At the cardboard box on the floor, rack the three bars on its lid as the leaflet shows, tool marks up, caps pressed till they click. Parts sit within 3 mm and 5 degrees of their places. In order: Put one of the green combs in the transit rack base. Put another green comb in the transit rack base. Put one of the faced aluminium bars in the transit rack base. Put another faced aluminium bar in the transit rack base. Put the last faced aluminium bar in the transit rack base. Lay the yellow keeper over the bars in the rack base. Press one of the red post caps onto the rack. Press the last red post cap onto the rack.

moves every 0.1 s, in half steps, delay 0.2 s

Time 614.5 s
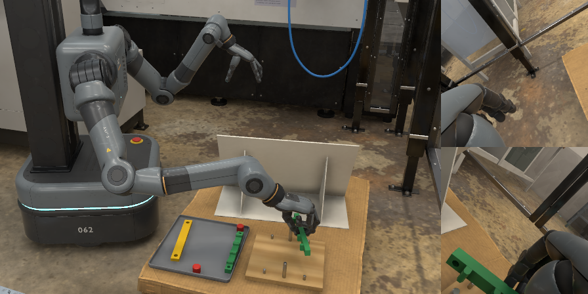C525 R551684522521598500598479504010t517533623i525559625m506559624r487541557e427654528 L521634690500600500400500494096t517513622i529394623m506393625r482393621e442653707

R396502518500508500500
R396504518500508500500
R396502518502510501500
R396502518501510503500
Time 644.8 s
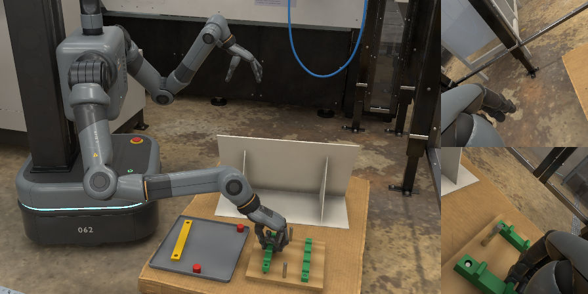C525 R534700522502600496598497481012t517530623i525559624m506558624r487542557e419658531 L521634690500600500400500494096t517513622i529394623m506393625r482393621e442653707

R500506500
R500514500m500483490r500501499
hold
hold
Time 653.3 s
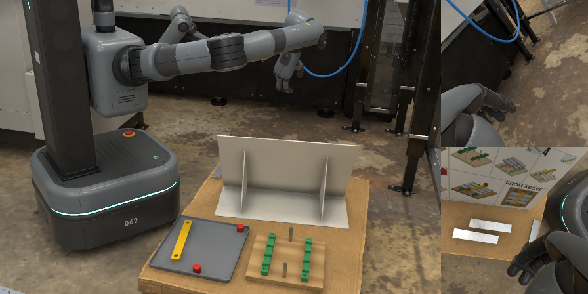C525 R560621649532568566439568460046t517516624i526578625m506578624r487540567e506574561 L477634755500600500418500442096t517513622i529394623m506393625r482393621e401653728

R499498497 B504500523
R500498496 L501500498 B502500511
L504500497
hold
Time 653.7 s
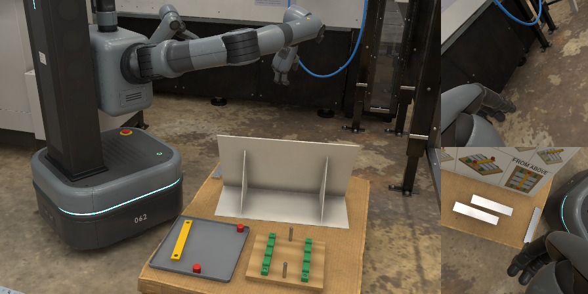C525 R559620663526568569442568455046t517516624i526578625m506578624r487540567e513574570 L468634762500600500423500436096t517513622i529394623m506393625r482393621e395653729

hold
hold
hold
R498520492493496501500
R496544482484492500500t500505500i500497500m500497500
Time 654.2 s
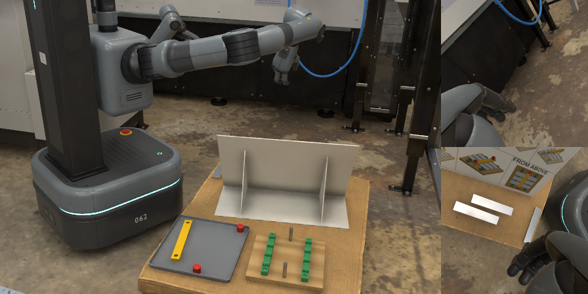C525 R559620662527568569442568455046t517516624i526578625m506578624r487540567e512574570 L469634761500600500423500436096t517513622i529394623m506393625r482393621e395653729

R495566472477488501500i500495500m500495500
R492580466471484502500t500503500i500499500m500499500
R492592461469482503500t500509498i500497499m500497499r500500499
R492594461469482503500t500501500i500499500m500498500r500500499
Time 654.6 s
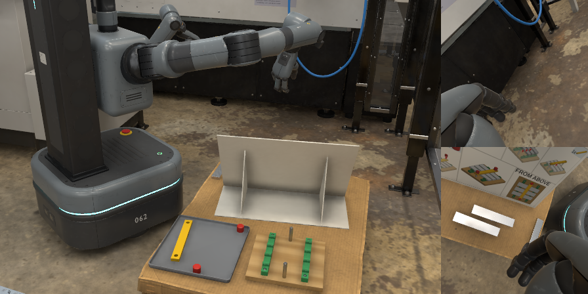C525 R558632657522576561445561443038t517520624i526574625m506574624r487540567e514576572 L469634761500600500423500436096t517513622i529394623m506393625r482393621e395653729

R490594460466482504500t500505499i500497500m500497500
R490594460466482504500t500497501i500500501m500500501r500500501
R489594462468482505500r500500501e517522535
R489594462468482505500e516522537
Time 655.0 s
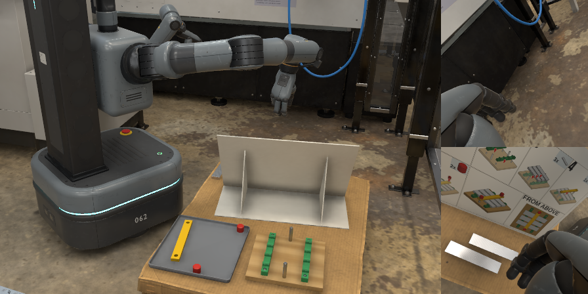C525 R556653648512590542454543422032t517524623i526572625m506572624r487540566e517581577 L469634761500600500423500436096t517513622i529394623m506393625r482393621e395653729

R488596464469482503500
R488596464469482503500
R488594464470482504500
R487590465473484503500
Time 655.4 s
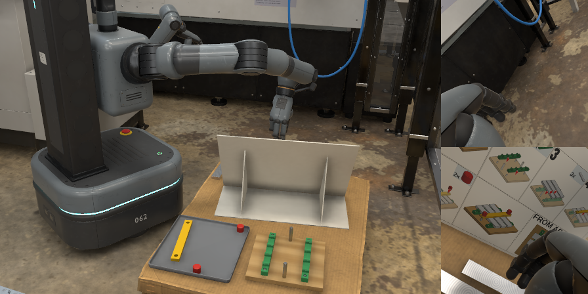C525 R553675639504598521465521409035t517521624i526573625m506573625r487540567e521588585 L469634761500600500423500436096t517513622i529394623m506393625r482393621e395653729

R489574471478486502500
R491552479483490502500
R497526489
R499508497498498499500
